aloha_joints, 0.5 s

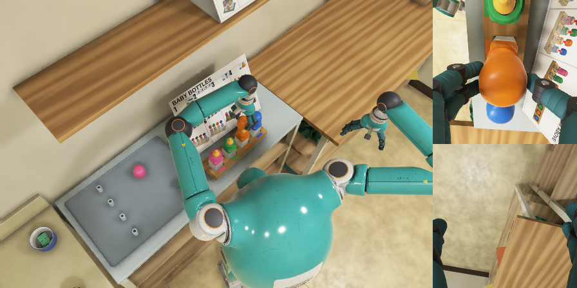R joints 84 146 -58 136 128 -95 -26, 151 -430 281, 0 0 -100, 75 66 0, 126, tips 0 -75 146, 12 74 147, -12 74 147. L joints 106 27 -72 83 -77 94 104, 421 -56 202, -2 0 -100, 91 42 -2, 42, tips 0 29 145, 12 -30 146, -12 -30 147. Torso joints 487. Base. Camera -305 346 1453, 46 -18 -87, -34 -94 2
[1.858, 0.469, -1.258, 1.446, -1.350, 1.636, 1.811, 0.33, 0.000, 0.029, 0.145, 0.012, -0.030, 0.146, -0.012, -0.030, 0.147, 1.467, 2.541, -1.011, 2.365, 2.233, -1.664, -0.456, 1.00, 0.000, -0.075, 0.146, 0.012, 0.074, 0.147, -0.012, 0.074, 0.147, 0.487, 0.000, 0.000, 0.000]

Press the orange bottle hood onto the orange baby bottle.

[1.848, 0.467, -1.263, 1.453, -1.362, 1.621, 1.814, 0.22, 0.000, -0.001, 0.133, 0.012, -0.005, 0.138, -0.012, -0.005, 0.139, 1.467, 2.542, -1.011, 2.365, 2.233, -1.664, -0.457, 1.00, 0.000, -0.075, 0.146, 0.012, 0.074, 0.147, -0.012, 0.074, 0.147, 0.487, 0.000, 0.000, 0.000]
